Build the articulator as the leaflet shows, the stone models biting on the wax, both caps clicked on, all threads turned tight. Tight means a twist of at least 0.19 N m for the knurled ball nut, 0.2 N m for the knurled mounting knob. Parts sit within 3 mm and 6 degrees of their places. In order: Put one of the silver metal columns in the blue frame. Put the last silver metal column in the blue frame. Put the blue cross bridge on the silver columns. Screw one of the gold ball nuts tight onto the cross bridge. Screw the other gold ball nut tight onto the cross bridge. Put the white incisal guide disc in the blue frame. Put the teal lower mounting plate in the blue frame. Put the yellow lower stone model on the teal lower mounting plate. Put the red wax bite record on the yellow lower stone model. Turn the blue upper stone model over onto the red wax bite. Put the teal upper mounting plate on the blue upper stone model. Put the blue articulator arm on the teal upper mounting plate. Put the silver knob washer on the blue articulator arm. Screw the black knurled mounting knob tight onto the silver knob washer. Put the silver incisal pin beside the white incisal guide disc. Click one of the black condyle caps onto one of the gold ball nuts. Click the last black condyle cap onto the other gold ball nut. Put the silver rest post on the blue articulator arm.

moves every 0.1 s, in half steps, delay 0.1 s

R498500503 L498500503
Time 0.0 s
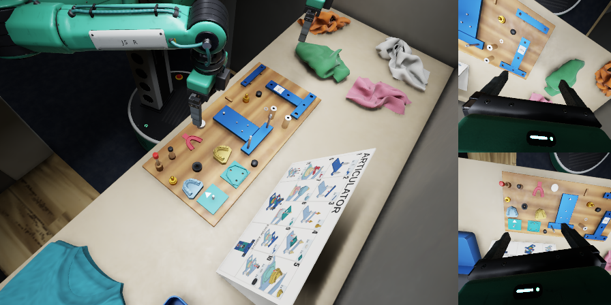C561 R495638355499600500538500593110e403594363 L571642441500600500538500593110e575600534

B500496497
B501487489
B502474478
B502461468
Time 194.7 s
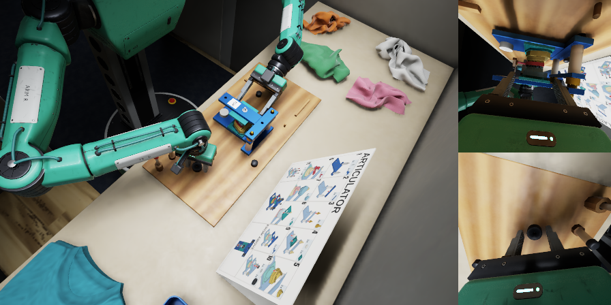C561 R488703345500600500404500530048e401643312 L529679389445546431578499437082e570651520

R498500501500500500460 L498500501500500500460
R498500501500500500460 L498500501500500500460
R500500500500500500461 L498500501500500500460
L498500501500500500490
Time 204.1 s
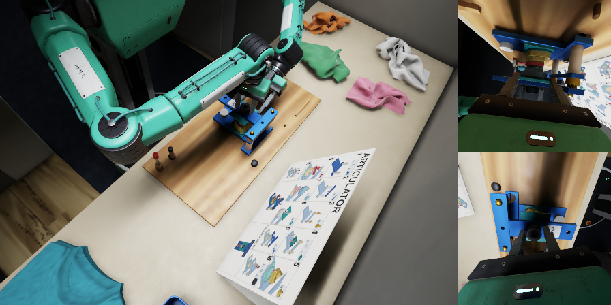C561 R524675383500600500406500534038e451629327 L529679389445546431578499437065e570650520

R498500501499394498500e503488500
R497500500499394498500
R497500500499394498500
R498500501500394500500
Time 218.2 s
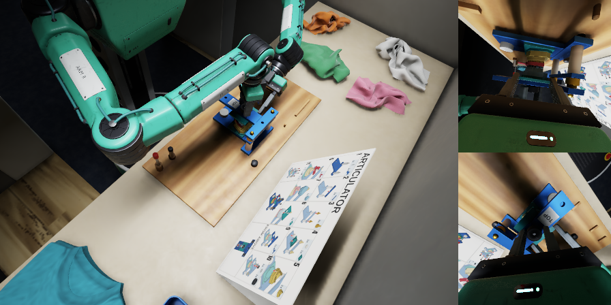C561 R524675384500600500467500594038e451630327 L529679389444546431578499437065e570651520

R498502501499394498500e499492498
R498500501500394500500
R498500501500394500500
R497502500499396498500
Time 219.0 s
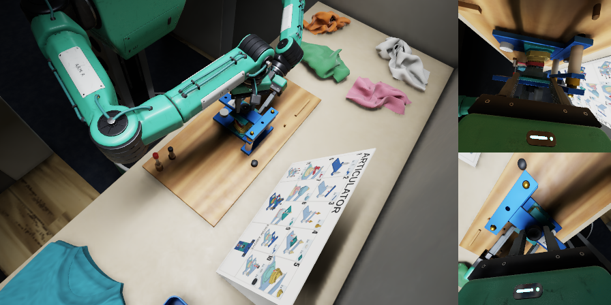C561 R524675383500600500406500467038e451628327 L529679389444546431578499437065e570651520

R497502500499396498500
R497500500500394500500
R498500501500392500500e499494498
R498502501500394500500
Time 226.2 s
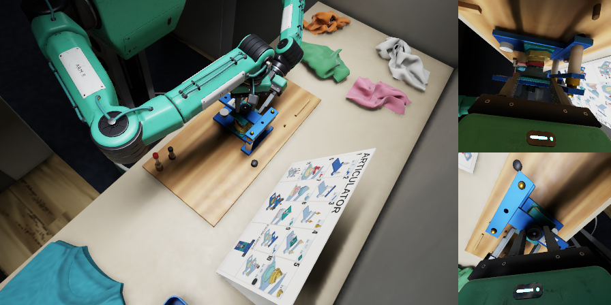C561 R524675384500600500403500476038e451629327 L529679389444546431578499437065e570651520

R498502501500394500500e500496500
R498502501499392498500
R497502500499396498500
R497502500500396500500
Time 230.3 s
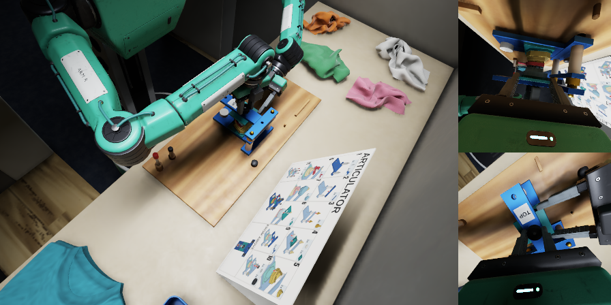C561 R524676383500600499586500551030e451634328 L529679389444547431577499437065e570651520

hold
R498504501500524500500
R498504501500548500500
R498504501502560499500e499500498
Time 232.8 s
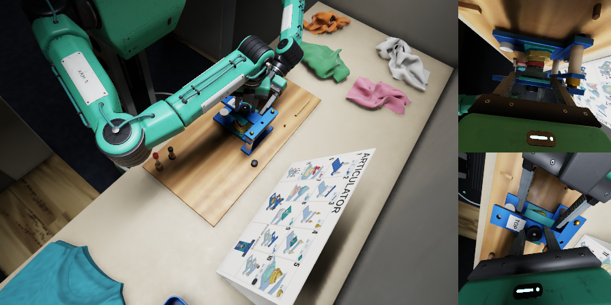C561 R524676384500600500600500491040e451635328 L529679389444546431577499437080e570651520

hold
hold
R497486500 L507494512
R492472496500498500500 L516486523
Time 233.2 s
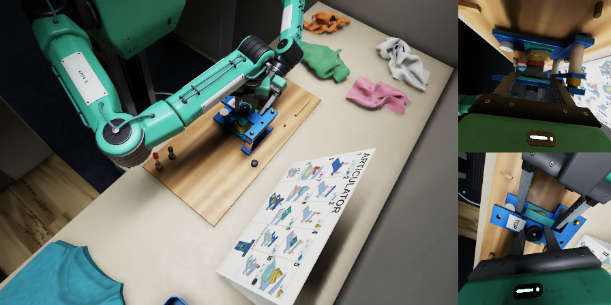C561 R524676384500600500600500491040e451635328 L529679389444546431577499437080e570651520

R469464484500490500500 L524472532
R443468469499480498500 L525462536503498500500
R422484453499472498500 L524462538521488503500e506450529
R411504447500468500500 L521472540540478508500e511428519
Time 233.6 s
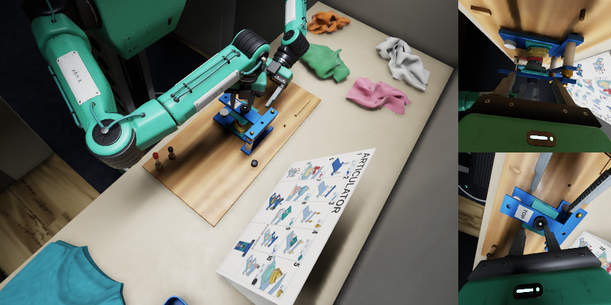C561 R518669380500600500600500498040e446632324 L534673395445547431578499437080e569648526

R406514443501468502500 L521488547555468509500
R404516445500466503492 L525504558563460510500
R404516444498466501500e391498466 L527508563565454509500
R407516445500466500500 L528506565563450507500
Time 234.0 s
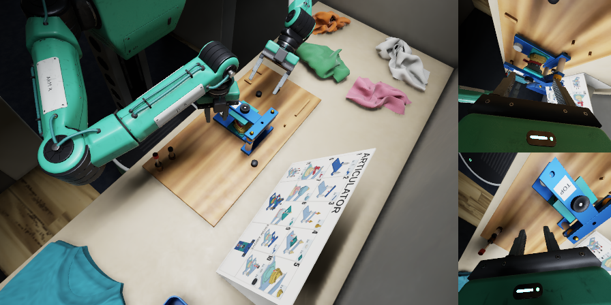C561 R499671368500600500597500522032e425634315 L539670405455567441589524461080e571633531

R407514445500466500500 L528504565561446504500
R408514446498468501500 L528502562557444499500
R408514446498468501500 L528502562553442495500e501452494
R411514447501468502500 L530502564550440492500
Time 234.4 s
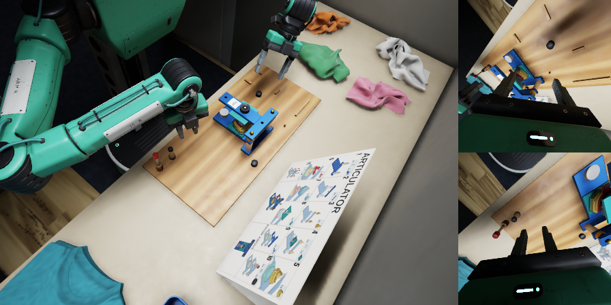C561 R479674356501600500589500546032e399634310 L546671419472588461593534512080e571623533

R418512451501470502500 L527500563547440487500
R431512461498476501500 L524498560543442485500
R453508474498484501500 L522498552535450486500
R472506485498490501500 L519500541527460488500
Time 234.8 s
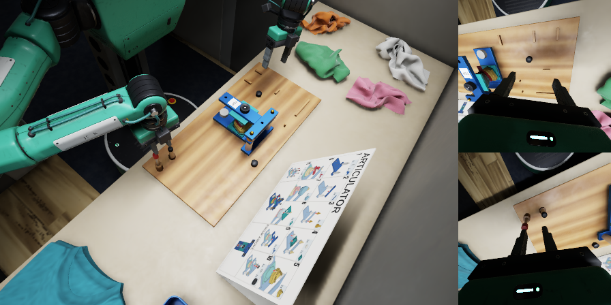C561 R462676346500600500577500564032e376633312 L552670432492599485579516560080e571615533

L512502527518472490500
R496502498 L507500518510484494500
R498500501500500500500 L501500510506492498500
R498500501 L498502504
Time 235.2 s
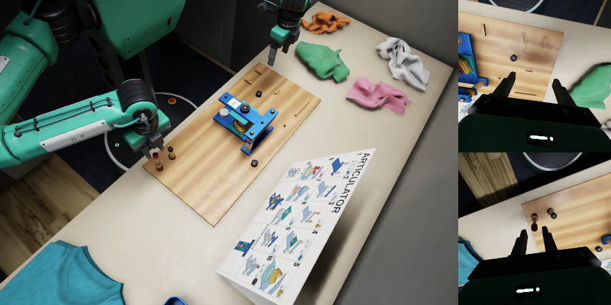C561 R459677344500600500574500567032e372632313 L555670439501600498564501577080e571612531

hold
hold
hold
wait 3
R498510501
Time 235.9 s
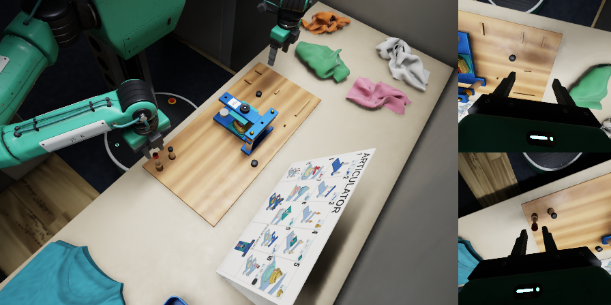C561 R459677344500600500574500567032e371632313 L555670439501600499563500578080e571612531

R498520501
R497528503
R500530503498500501500
R500526503
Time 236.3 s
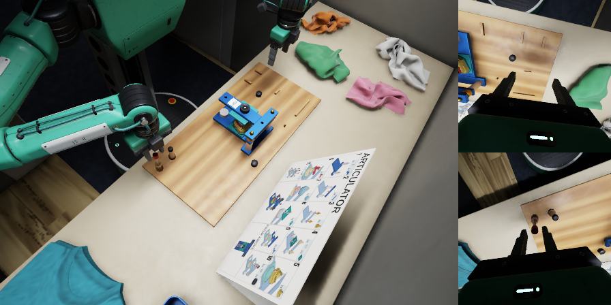C561 R458681344500600500574501567032e371633313 L555670439501600499563500578080e571612531

R498516501
R498508501
R498504501
R498502501
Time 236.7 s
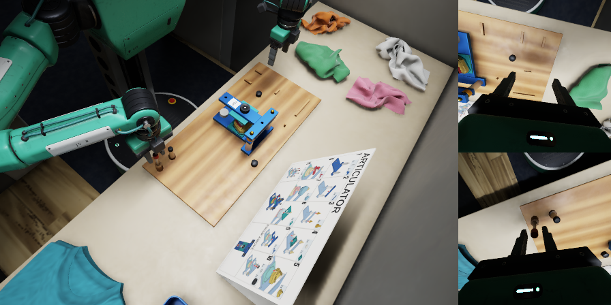C561 R459684344499600499574501567032e372635313 L555670439501600499563500578080e571612531

R498502501500500500468
hold
hold
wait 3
R498486501e500486497
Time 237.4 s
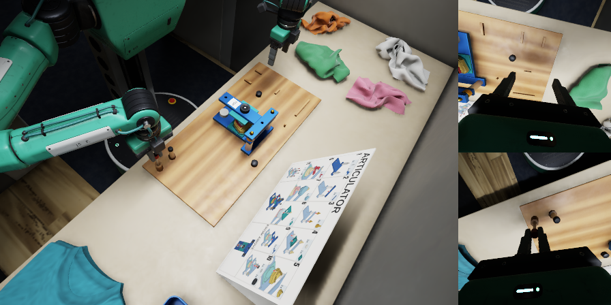C561 R459684344499600499574501567014e372635313 L555670439501600499563500578080e571612531

R498468501
R500440503
R504420507
R524426529500498500500
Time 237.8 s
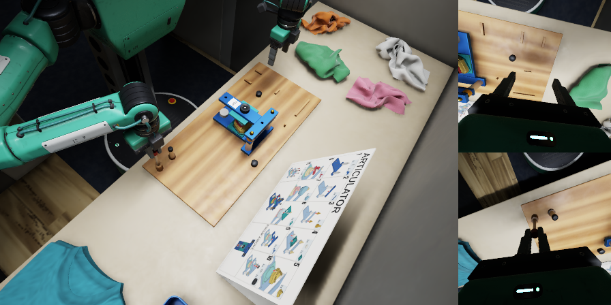C561 R459677344499600499574501567014e372632313 L555670439501600499563500578080e571612531

R546444552500496500500
R564464567500494500500
R570474575500494500500
R571480579500494500500e622474500
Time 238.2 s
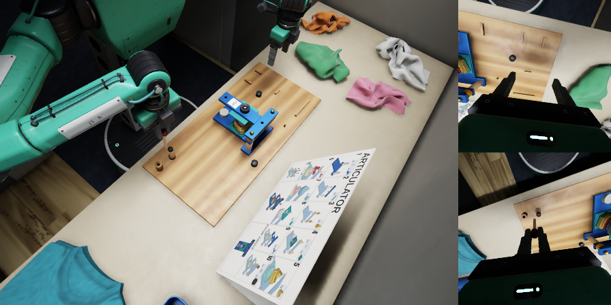C561 R467664353499600499572501569014e388629310 L555670439501600499563500578080e571612531

R571482579500494500500e616456505
R571480579502494499500e615462516 Le500496497
R570480577502494499500e614478525
R571480576502494499500e612478531
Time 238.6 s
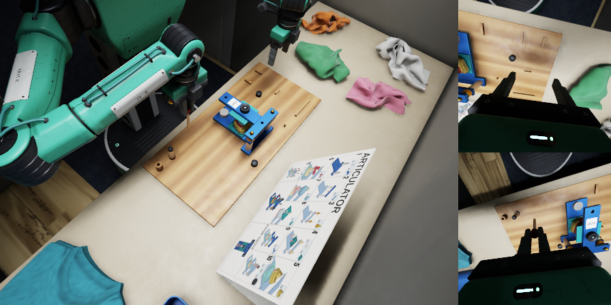C561 R483659370499600499569502572014e414622312 L555670439501600499563500578080e571612531

R570482574e602454538
R567482574500496500500e594450541
R565482571500494500500e588466543
R553490557500494497500
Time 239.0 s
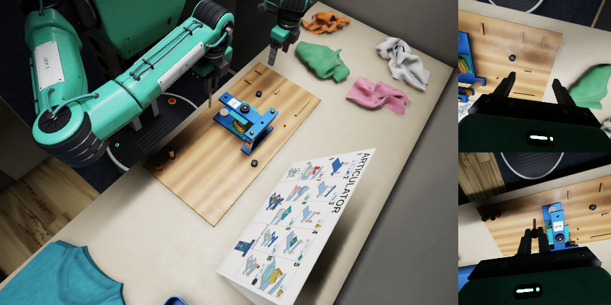C561 R499655386498600499566502575014e437614319 L555670439501600499563500578080e571612531

R540496542
R522506523
R512512511
R503512503
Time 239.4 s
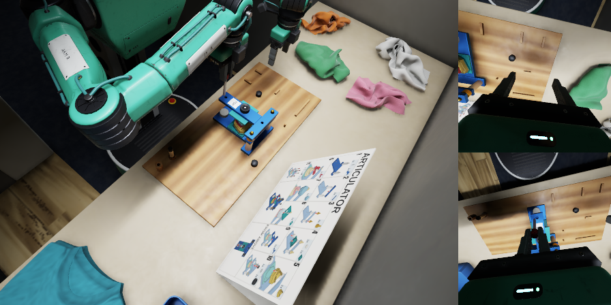C561 R508654395499600499564501577014e449612326 L555670439501600499563500578080e571612531

hold
R497502500
hold
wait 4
R498506501
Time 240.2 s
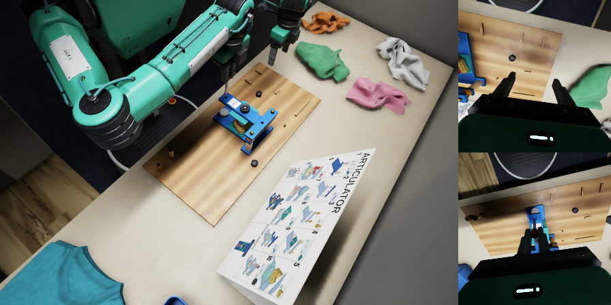C561 R509655396499600499564501577014e449613327 L555670439501600499563500578080e571612531

R500512503
R500514503
R498510501
R497506500
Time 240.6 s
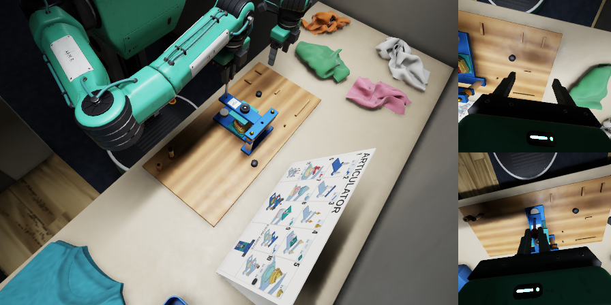C561 R509657396499600499564501577014e450614327 L555670439501600499563500578080e571612531

hold
hold
hold
R497516500
R497536500
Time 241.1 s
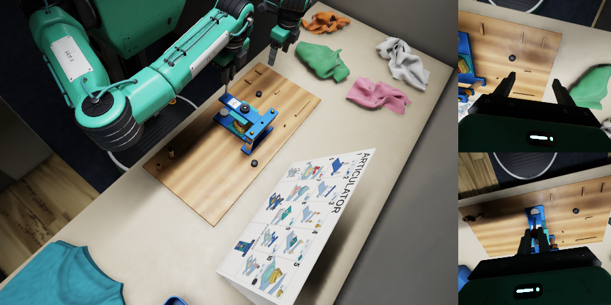C561 R509658396499600499564501577014e450614327 L555670439501600499563500578080e571612531

R497556500
R497564500
R498560501
R497548500
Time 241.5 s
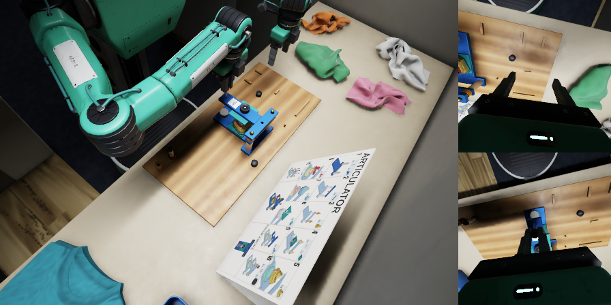C561 R509668396499600499564501577014e450620326 L555670439501600499563500578080e571612531

R497534500
R497520500
R498510501
hold
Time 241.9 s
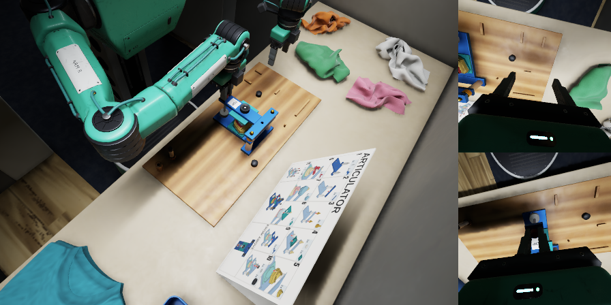C561 R509676396499600499564501577014e449625326 L555670439501600499563500578080e571612531

hold
R497504500503500500510
hold
R497502500500500500500
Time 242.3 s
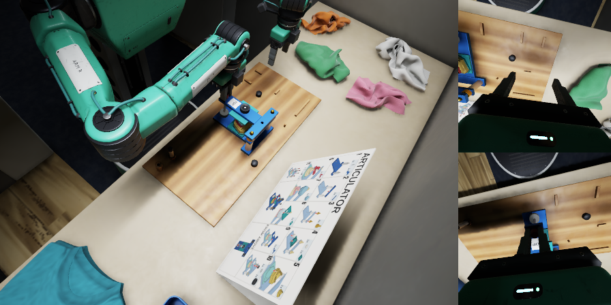C561 R509676396499600499564501577015e449625326 L555670439501600499563500578080e571612531

hold
R498500501
hold
hold
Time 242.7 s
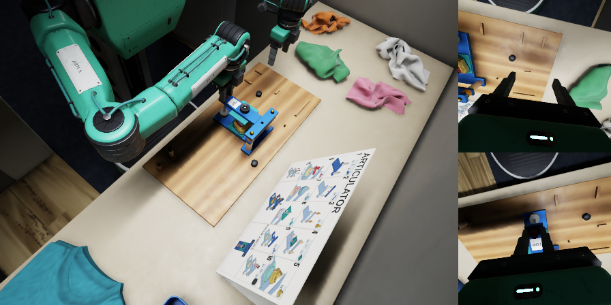C561 R509676396499600499564501577024e449625326 L555670439501600499563500578080e571612531

R497488500
R499474498
R506464485500504500500e495474497
R516462466500512500500e489474493
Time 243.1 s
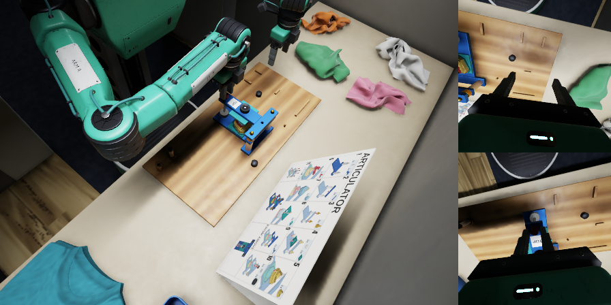C561 R510672396499600499564501576024e449624326 L555670439501600499563500578080e571612531

R528476440500520500500e481484490
R540498420500526500500e478496487 Le500502497
R545506413499528498500
R545506410499528498514
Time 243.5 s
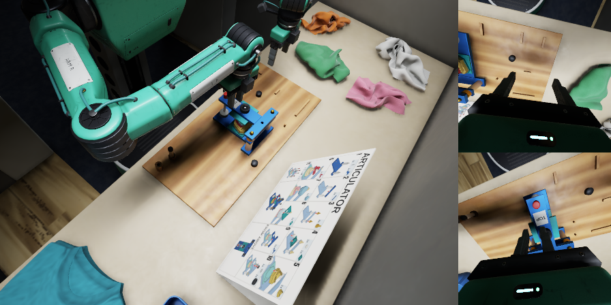C561 R517668382499600500576501565024e446621324 L555670439501600499563500578080e571612531

R543510412499528498500
R545510413499528498500
R543516414499528498500
R540526423499526498500e505506503
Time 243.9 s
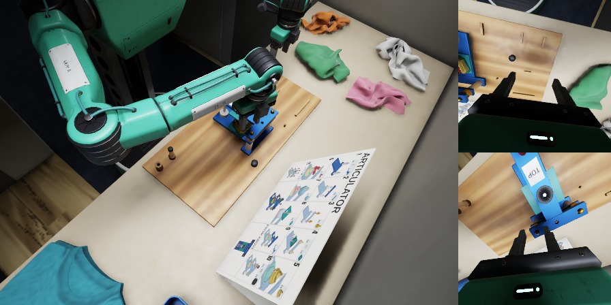C561 R527670363499600499588501548038e444621323 L555670439501600499563500578080e571611531

R530538439499520498500
R521544459499512498500
R512538477499508498500
R505522488
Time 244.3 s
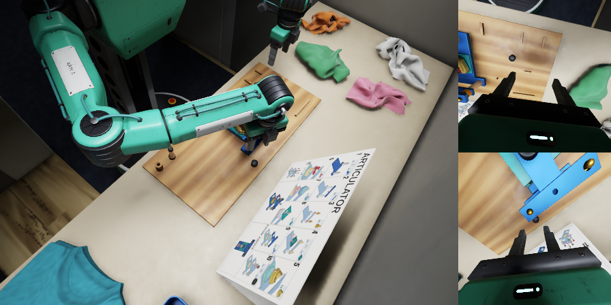C561 R533678351499600499593501536038e445624323 L555670439501600499563500578080e571612531

R501512494500502500500
hold
hold
hold
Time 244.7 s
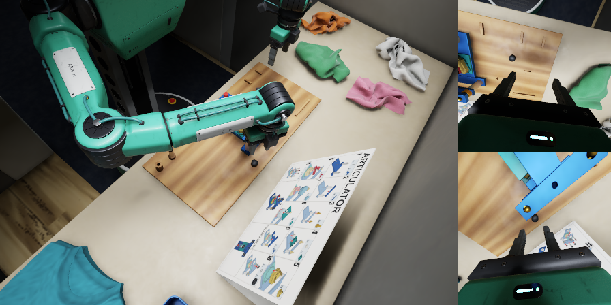C561 R534680350499600499594501534038e445626323 L555670439501600499563500578080e571612531

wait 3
R498516501
R498536501
R498562501
R500578500e501534504
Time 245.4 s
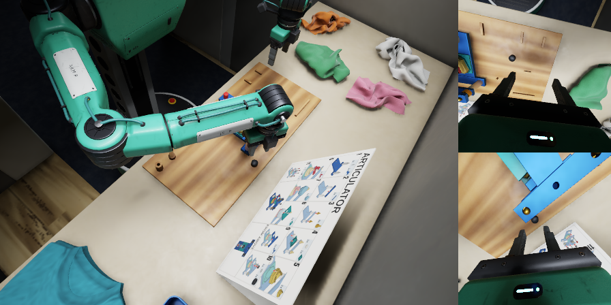C561 R534684350499600499594501535038e445628323 L555670439501600499563500578080e571612531

R497576500e501530504
R497560500499502498500
R498542501
R498528501
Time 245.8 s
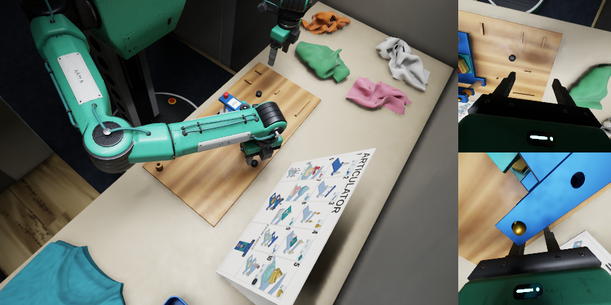C561 R534697350499600499594501534038e445635324 L555670439501600499563500578080e571611531

R497514500
R497506500
hold
R498500501500500500462
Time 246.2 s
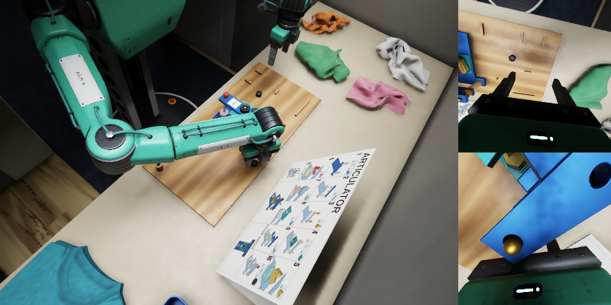C561 R534702350499600499594501534038e445637325 L555670439501600499563500578080e571611531

hold
hold
hold
hold
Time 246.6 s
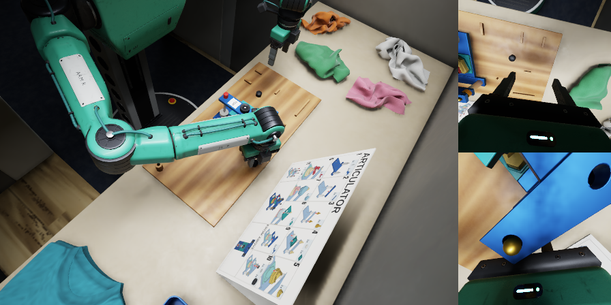C561 R534702350499600499594501534021e445637325 L555670439501600499563500578080e571611531

hold
R497486500
R497466500500498500500
R495436504500496500500
R494414508500492500500
